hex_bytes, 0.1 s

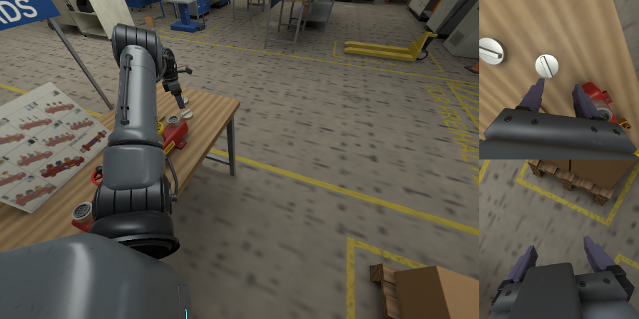R 239 746 -238, 46 88 13, 26 0 -96, 94. L -297 498 759, 5 100 1, 41 -1 -91, 56. Base. Head 75 52. Camera 1433, 0 78 62, 100 0 0

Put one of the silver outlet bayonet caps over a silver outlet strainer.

8008008008008008000008477988AA80B7DE658667800800800800800
